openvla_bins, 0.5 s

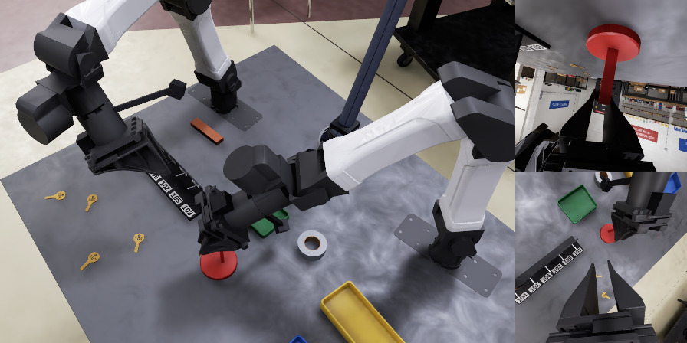R -158 -9 774, 40 76 51, 22 46 -86, 22. L -92 130 801, -82 46 34, 20 78 -59, 19. Camera 789, 1 -61 -79

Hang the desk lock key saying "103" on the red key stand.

128 128 128 128 128 128 76 130 128 128 128 128 128 57
